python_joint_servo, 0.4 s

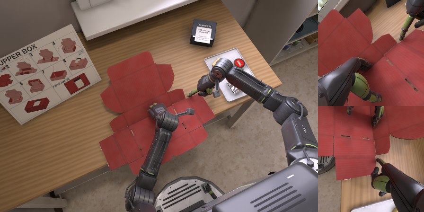R joints 45 37 -50 76 59 -80 -26, 494 -272 809, -28 -36 -89, 54 70 -46, 0, tips 29 83 80, 29 143 97, 6 40 64, -10 38 59, -13 28 93. L joints 27 1 -44 88 -1 -84 40, 482 -15 808, -11 2 -99, -99 7 11, 88, tips 15 5 124, 21 -99 125, 4 -98 125, -13 -99 121, -28 -99 105. Torso joints 464. Base. Camera 148 166 1885, 34 -17 -92, -42 -91 1
right.servo_j([0.782, 0.653, -0.871, 1.330, 1.033, -1.403, -0.457])
right.gripper.move(0.000)
right.move_thumb(0.029, 0.083, 0.080)
right.move_index(0.029, 0.143, 0.097)
right.move_middle(0.006, 0.040, 0.064)
right.move_ring(-0.010, 0.038, 0.059)
right.move_little(-0.013, 0.028, 0.093)
left.servo_j([0.478, 0.010, -0.774, 1.532, -0.013, -1.462, 0.706])
left.gripper.move(0.088)
left.move_thumb(0.015, 0.005, 0.124)
left.move_index(0.021, -0.099, 0.125)
left.move_middle(0.004, -0.098, 0.125)
left.move_ring(-0.013, -0.099, 0.121)
left.move_little(-0.028, -0.099, 0.105)
torso.move(0.464)
base.move(0.000, 0.000, 0.000)

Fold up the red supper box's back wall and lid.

right.servo_j([0.781, 0.652, -0.878, 1.329, 1.028, -1.414, -0.454])
right.move_index(0.021, 0.139, 0.102)
right.move_little(-0.012, 0.028, 0.092)
left.servo_j([0.484, 0.008, -0.771, 1.519, -0.012, -1.455, 0.703])
left.gripper.move(0.089)
left.move_thumb(0.015, 0.006, 0.124)
